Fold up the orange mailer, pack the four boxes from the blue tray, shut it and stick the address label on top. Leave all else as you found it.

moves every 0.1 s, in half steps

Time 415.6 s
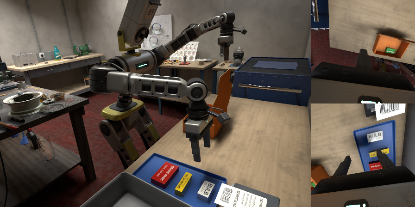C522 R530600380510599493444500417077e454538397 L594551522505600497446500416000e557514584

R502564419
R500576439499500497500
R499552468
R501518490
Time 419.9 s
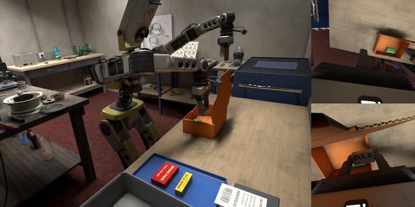C522 R550597455512599492446500416061e486529418 L594551522505600497446500416000e557513585

R553544552500498500500
R532568525
R512584502
R504588489
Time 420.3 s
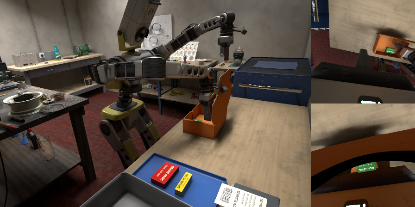C522 R558610461511599492447499415061e494538425 L594551522505600497446500416000e557513585

R502582488e504538501
R500560492
R501536496
R501518498
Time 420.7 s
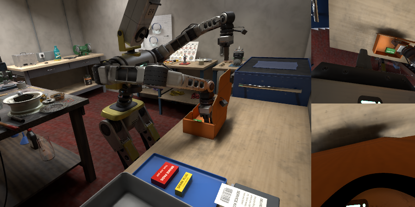C522 R558624459512599492447500415061e495545426 L594551522504600497446500416000e557514584

R500508500500500500509
hold
hold
hold
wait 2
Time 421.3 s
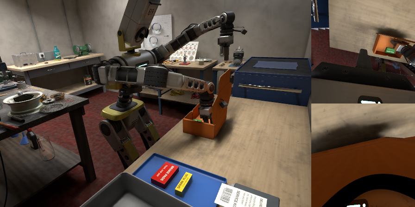C522 R558625459511599492447500415070e495545426 L594551522504600497446500416000e557514584

R500456500
R498410499
R497392497
R490400493
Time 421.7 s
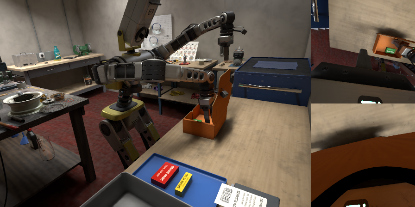C522 R558612459512599492447500415070e493537424 L594551522504600497446500416000e557514584

R468426469
R443456447501500503500
R428480429503502503500
R424492426503502503500e424488435
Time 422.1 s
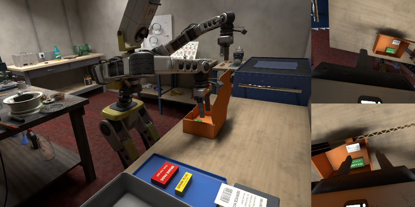C522 R547598449511599493447500415070e482530414 L594551522504600497446500416000e557514584

R424498426e422490442
R425500424501500504506e418496447
R429500419503502505500e416502453
R434500417503502505510
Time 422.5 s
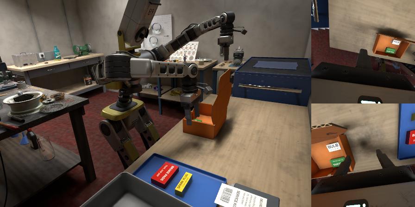C522 R532598435509599494446500416076e463529402 L594551522504600497446500416000e557514585

R439500414503502505500
R442502411502502507509
R444504409502502507500
R447506408503502505509
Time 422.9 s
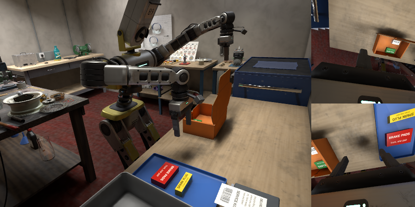C522 R519598417505600497445500416093e446532396 L594551522504600497446500416000e557514585

R447508408503502505500
R446512410503502505506e445510494
R449526415503502505500
R452544420501500504500
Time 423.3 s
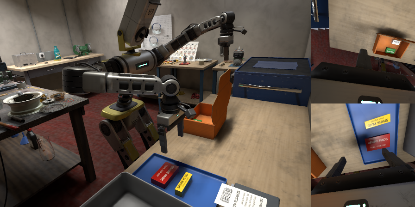C522 R506601395502600500444501417108e433536394 L594551522504600497446500416000e557514585

R458566434
R469576451499502502500
R483552474
R494518492
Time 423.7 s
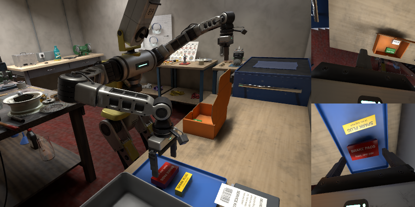C522 R498615384500600500443500418108e429541394 L594551522504600497446500416000e557514585

hold
R500498500
R500502500
R500524500
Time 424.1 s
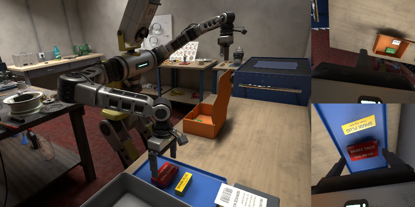C522 R498615384500600500443500418108e429541394 L594551522504600497446500416000e557514585

R502546501500498500500
R502548501
R500536500
R500520500
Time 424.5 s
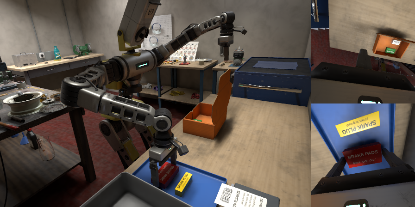C522 R498624384500600500444500417108e431544394 L594551522504600497446500416000e557514585

R500510500
hold
hold
R500500500500500500488
hold
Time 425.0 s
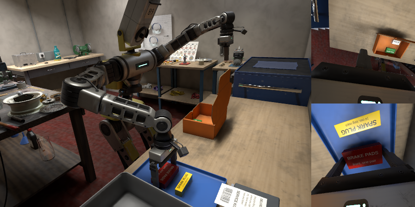C522 R498625384500600500444500417108e431545394 L594551522504600497446500416000e557514585

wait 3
R500500500500500500496
hold
hold
R504456508500506500500e497476501
R510412516500512500500e493466502
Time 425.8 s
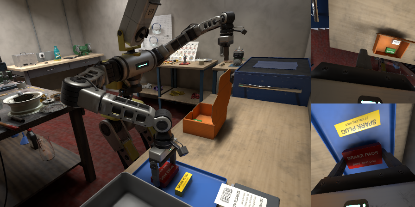C522 R498624384500600500444500417099e431543394 L594551522504600497446500416000e557514585

R520394531500522500500e495468503
R526408546500530500500e510470503
R530432551500534500500e524470503
R532452552502536501500
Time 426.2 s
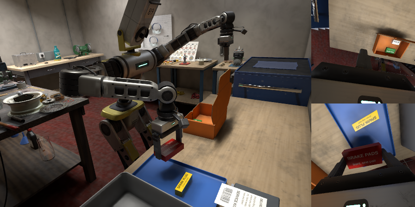C522 R504603393500600499427500432099e433536394 L594550522505600497446500416000e557513585

R532470552502538501500
R531482554500538500500
R531490554501538498500
R531494554501538498500
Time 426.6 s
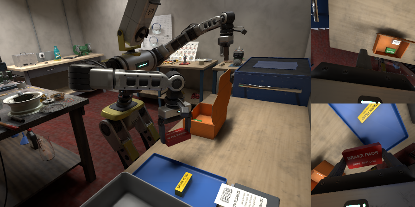C522 R510598403500600500413500452099e440533395 L594551522504600497446500416000e557514585

R530498551500538500500
R530498551500536500500
R530498553500536500500e543488511
R530498553500538500500e544486514
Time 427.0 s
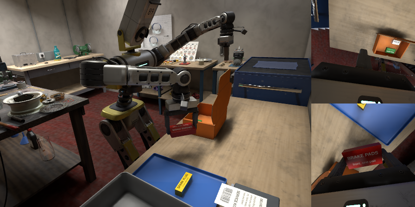C522 R518598416500600500402500481099e449531397 L594551522505600497446500416000e557513585

R531498554501538498500e545486516
R533500556501538498500e547488519
R537498562500538500500e556488524
R543498570502538501500e562488530
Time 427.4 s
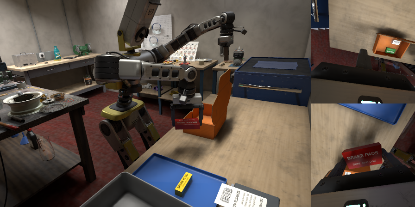C522 R525598428500600499400500510099e460528401 L594551522504600497446500416000e557514585

R550498582503534499500
R554498590501530498500
R557496593500524500500
R557498593500518500500
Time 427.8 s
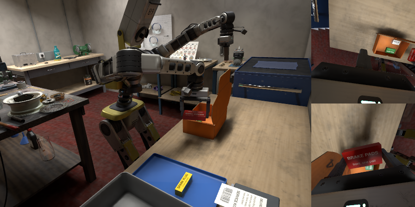C522 R537597447500600500405500532099e476527410 L594551522505600497446500416000e557514585

R558498591500514500500
R558496591501514498500
R557498593501514498500
R557498593501514498500
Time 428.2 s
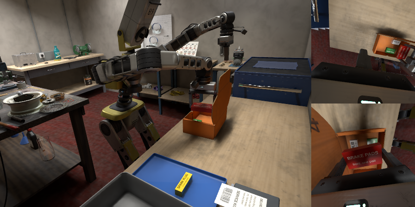C522 R548597464500600500409500541099e492528426 L594551522505600497446500416000e557514585

R558498591500514500500e555506592
R556502589500514500500
R548520580501512498500
R541544565501508498500
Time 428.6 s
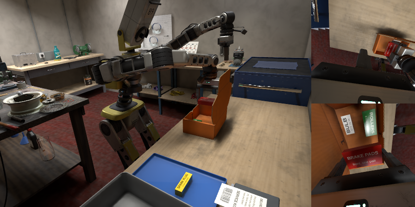C522 R561598484499600500414499550099e503532445 L594551522505600497446500416000e557514585

R526568537
R512584516500502500500
R505588504
R503582503
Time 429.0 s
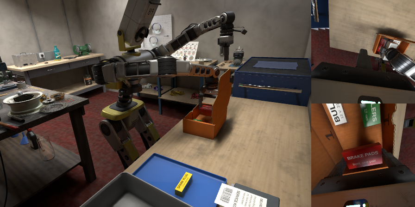C522 R566615491500600500415499553099e507543454 L594551522505600497446500416000e557514585

R501562503
R501538503
R500516500
R500506500498500499510
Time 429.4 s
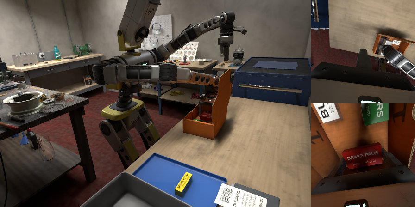C522 R566625492500600500415500553099e507549456 L594551522504600497446500416000e557514585

R501502498498500499508
R500500500500500500500
hold
hold
hold
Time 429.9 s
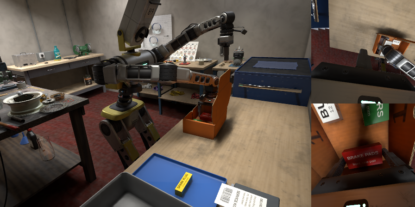C522 R566625492500600500415500553107e507549456 L594551522504600497446500416000e557514585

R500456500
R500410500
R499392497
R493400489
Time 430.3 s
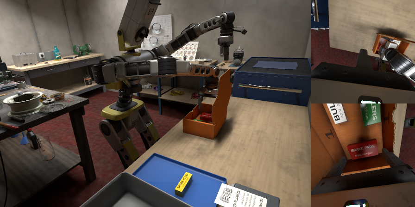C522 R566610491500600500415500553107e506540453 L594551522504600497446500416000e557514585

R476426461
R458456433
R449480415e460464408
R446492412e453470410
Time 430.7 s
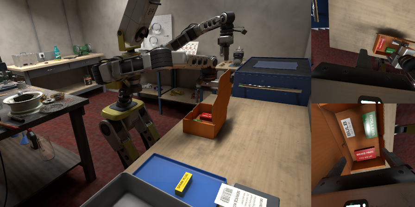C522 R558599479500600500415500553107e500530438 L594551522504600497446500416000e557514585

R444498409
R442500409
R442500409
R444498409
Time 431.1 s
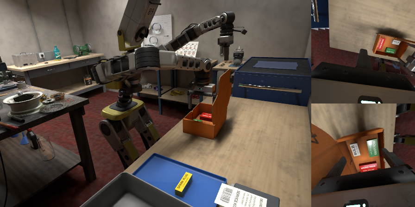C522 R545598460500600500415500553107e487527420 L594551522504600497446500416000e557514585

R444498409
R444498409499500502496
R447498408e426496448
R452498405500500500491e426500454
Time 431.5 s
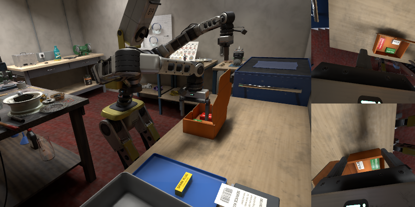C522 R533598440500600500415500553103e471526407 L594551522504600497446500416000e557514585

R456500405e428502461
R459502402499500502486
R466502399
R471502399500502500486
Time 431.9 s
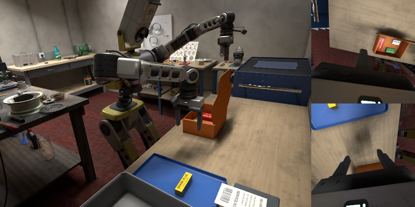C522 R525598422500600500415500553080e456528400 L594551522504600497446500416000e557514585

R471504397
R471504397498500499486
R471506397
R473510399499500502490
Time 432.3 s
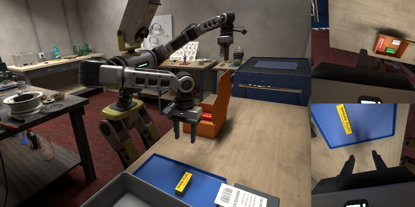C522 R517599397501600500415500553052e446532396 L594551522504600497446500416000e557514585

R473524404e481516494
R473542412500500500497e489518495
R475564425
R480574443498500499500
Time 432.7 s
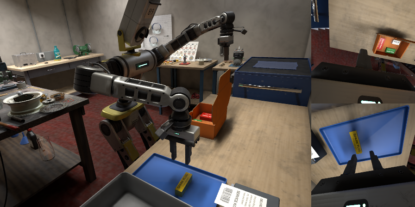C522 R512605380500600501416500554039e443536395 L594551522505600497446500416000e557514585

R489552469
R497518491
hold
hold
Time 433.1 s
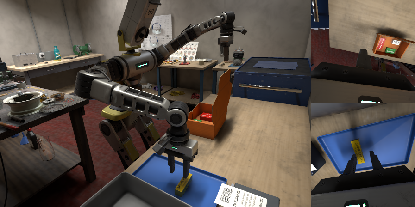C522 R510614374500600500415500553039e443540394 L594551522504600497446500416000e557514585

R526500510500500500496
R547504519
R535524515
R511546504
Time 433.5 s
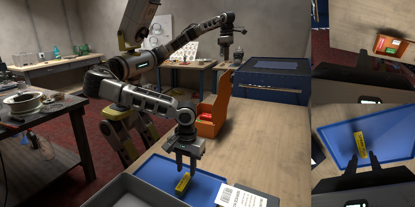C522 R516615376500600500415500553035e450541395 L594551522504600497446500416000e557514585

R500548500
R500536500
R500520500
R500510500
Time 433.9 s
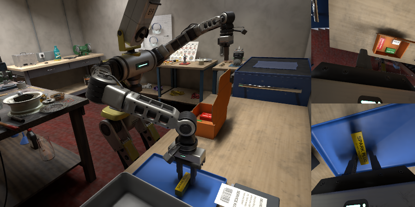C522 R516624376500600500415500553035e451544396 L594551522504600497446500416000e557514585

hold
hold
R500500500500500500485
hold
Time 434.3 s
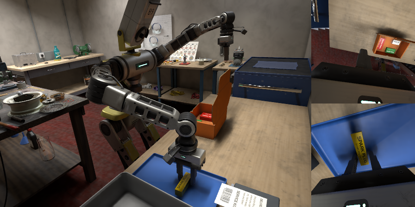C522 R516625376500600500415500553035e451545396 L594551522504600497446500416000e557514585

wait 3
R500500500500500500496
hold
hold
R504454508
R507410519e487452500
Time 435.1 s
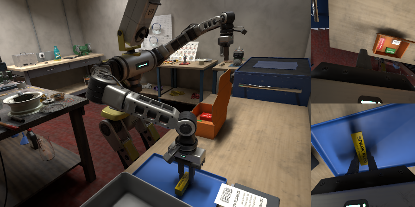C522 R516622377500600500415500553023e451543396 L594551522504600497446500416000e557514585

R514396536
R517408553
R521428575
R520448592
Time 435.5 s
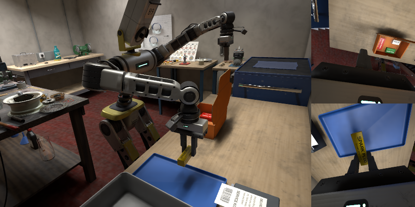C522 R520602388500600500416500554023e450533396 L594551522504600497446500416000e557514585

R520472603
R519488607
R517496608e531482514
R516498610e536480518
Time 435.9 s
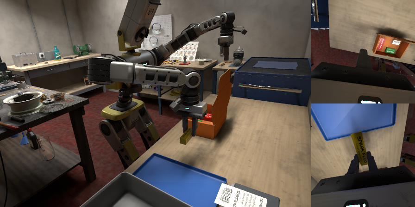C522 R524598408500600500415500553023e455529399 L594551522504600497446500416000e557514585

R521498609e547482523
R525500608
R534498605
R542498601
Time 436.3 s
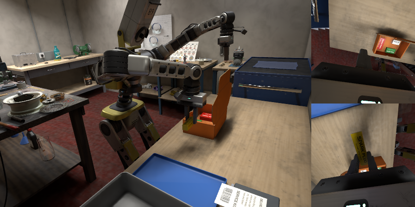C522 R530597434500600500415500553023e467526405 L594551522504600497446500416000e557514584

R551498598
R556498595
R559498594
R559498592e570500572
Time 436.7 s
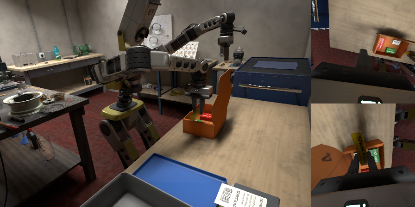C522 R542597455499600500416500554023e484526417 L594551522505600497446500416000e557514584

R561498592
R560500590
R554518582
R544542568
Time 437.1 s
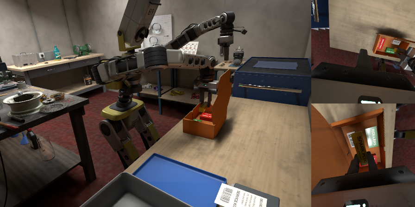C522 R555598474499600500416500554023e497529434 L594551522505600497446500416000e557514584

R525568539
R509586511
R503590499
R501584496
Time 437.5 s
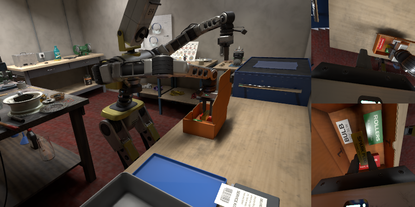C522 R559615479500600500416500554023e502539440 L594551522505600497446500416000e557514584

R501562498
R499538497
R498518499
R500508500500498500510
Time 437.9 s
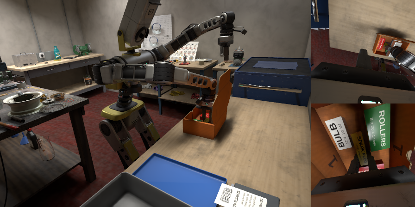C522 R559625479500600500415500553023e503545441 L594551522505600497446500416000e557514584

R500500500500498500508
R500500500500500500500
hold
hold
hold
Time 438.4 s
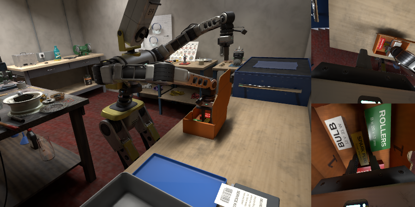C522 R559625479500600500415500553031e503545441 L594551522504600497446500416000e557514585

R500454500
R500410500
R497392495e488430490
R491400489500496500500e482434484 L498500493
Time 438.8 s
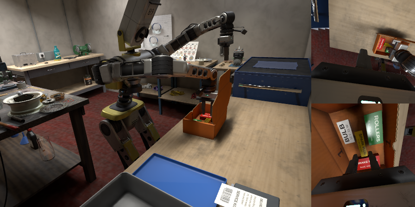C522 R559613479500600500415500553031e501536439 L594551522504600497446500416000e557514585

R475420465501488498500e468450454 L488498457
R456446438503480499500e452466426 L477492413
R446466418503474497500e439474414 L471490391501498498500
R443480415503472497500 L471490392
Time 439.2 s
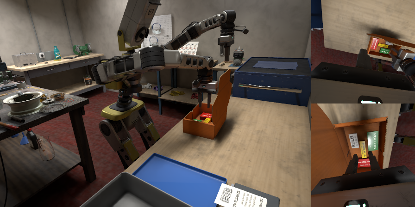C522 R550597467502600501409502541031e491527425 L589549507505600497446500416000e558510573

R441488419503470497500 L472492395
R445488422503468497497 L472494395e492482410
R456488432501466496500 L471502403
R467488446501466496495 L476510417499498497500
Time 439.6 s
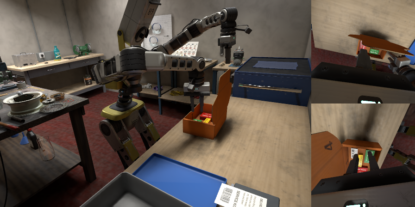C522 R539594450505600504402504518028e476526410 L583548484505600497446500416000e556507553

R477490459503464497500 L482528438
R482492465504464495497 L485538460
R485492468502464494500 L479528487498500499500
R487490473501464496496 L472512510497500497500
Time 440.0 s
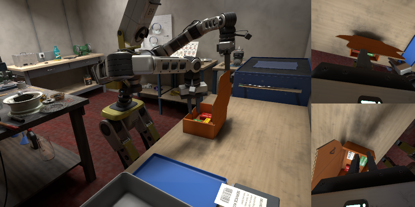C522 R534592442508599508401508491022e467528404 L579554476507600496448500415000e556508547

R491490474501464496500 L463514518497502497500
R493492475501464496496 L460520521497502497500
R493492477502464494500 L457530522497502495500
R494492477504464495497e480502492 L457542524497500495500e500496540
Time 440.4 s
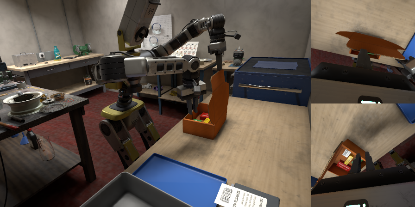C522 R532589437509599511407512465014e462530401 L570554481511599493447500415000e556506556

R494494477503462497500 L460560521
R496494478501462496500 L470574516
R498494479501464496500 L485572508
R498490479504464495496 L495562503
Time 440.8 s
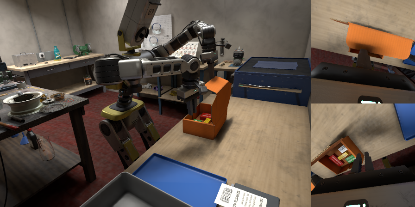C522 R531588433508599515419515444011e458531400 L564565484512599493447500415000e558508560

R500490479504464495500 L506554495495502494500
R507494477504464495495 L514550490492502487500
R526494477504466495500 L521540488490500484500e502504501
R546496479505468497500 L522528490493500489500
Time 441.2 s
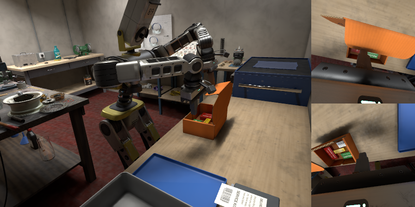C522 R533586428508598520440521423000e459533399 L566576483519597488447500415000e559511560

R573500481506480500500 L497494516503500505500
R588504487506494500500 L473466548512500521500
R560504496 L489460576514500523500
R521502500500500500500 L522472591511500520500
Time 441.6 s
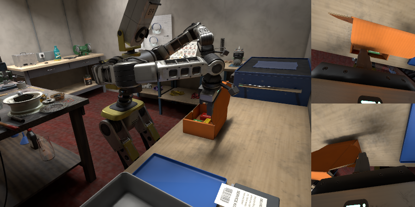C522 R547586425506597525447524419000e472536405 L564573488512599492447500415000e559511567

L547490592505500518500e500524575
R500498500 L560504584500500519500e500530569
L570518572493500521500e502542559
L576530557487500521500e507548546
